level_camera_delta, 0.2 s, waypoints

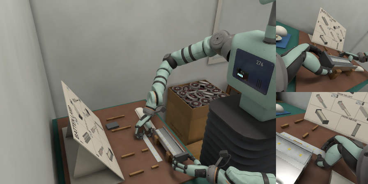R 32 705 791, 20 87 -46, -92 1 -38, 10, tips 15 22 91, 15 54 92, 5 37 62. L 174 656 618, -37 25 90, 93 2 37, 54, tips 13 -7 105, 17 -73 105, 4 -73 105. Base. Camera 1532, 0 49 87, 100 0 0

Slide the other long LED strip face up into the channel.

R500501500500500500490t500505498i501494498m500500497 L500500500500500500485t501468493i499520498m500512498 B500500500
